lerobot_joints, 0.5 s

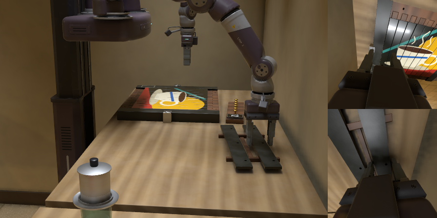R joints 18 88 7 49 0 36 -114, 538 -346 26, 0 0 -100, 100 9 0, 53. L joints 32 25 46 110 8 -1 -40, 281 326 159, 0 1 -100, 0 -100 -1, 50. Torso joints 887. Base. Camera 377 -1567 456, -10 96 -26, 99 11 0
{"right_j1.pos": 18.3, "right_j2.pos": 88.1, "right_j3.pos": 6.6, "right_j4.pos": 49.1, "right_j5.pos": 0.2, "right_j6.pos": 36.3, "right_j7.pos": -113.8, "right_grip.pos": 56, "left_j1.pos": 32.0, "left_j2.pos": 24.7, "left_j3.pos": 46.1, "left_j4.pos": 110.3, "left_j5.pos": 8.0, "left_j6.pos": -1.4, "left_j7.pos": -40.0, "left_grip.pos": 53, "t1.pos": 887.2, "forward.pos": 0.0, "left.pos": 0.0, "turn_left.pos": 0.0}

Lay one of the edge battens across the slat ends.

{"right_j1.pos": 18.3, "right_j2.pos": 88.6, "right_j3.pos": 6.4, "right_j4.pos": 48.6, "right_j5.pos": 0.1, "right_j6.pos": 36.5, "right_j7.pos": -113.3, "right_grip.pos": 13, "left_j1.pos": 31.9, "left_j2.pos": 25.2, "left_j3.pos": 45.4, "left_j4.pos": 110.7, "left_j5.pos": 8.4, "left_j6.pos": -1.6, "left_j7.pos": -40.2, "left_grip.pos": 53, "t1.pos": 887.2, "forward.pos": 0.0, "left.pos": 0.0, "turn_left.pos": 0.0}
